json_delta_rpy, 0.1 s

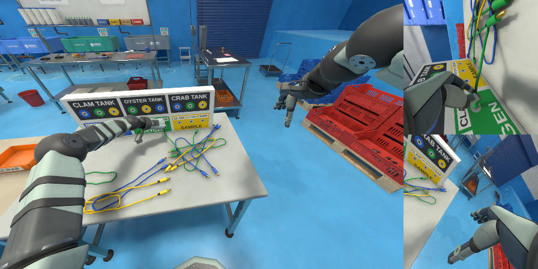R 527 -205 1129, 0 0 -100, 100 0 0, 81, tips 13 -10 103, 18 89 104, 3 90 105, -11 90 102. L 717 304 879, 67 11 -73, -26 96 -9, 0, tips 16 -35 104, 14 -49 106, 5 -38 53, -9 -36 47. Base. Head 7 41. Camera 133 8 1368, 75 9 -66, 12 -99 0

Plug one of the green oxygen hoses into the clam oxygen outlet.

{"left": {"position": {"x": 2.3, "y": 0.8, "z": 0.5}, "rotation": {"roll": 0.2, "pitch": 0.0, "yaw": 0.0}}}
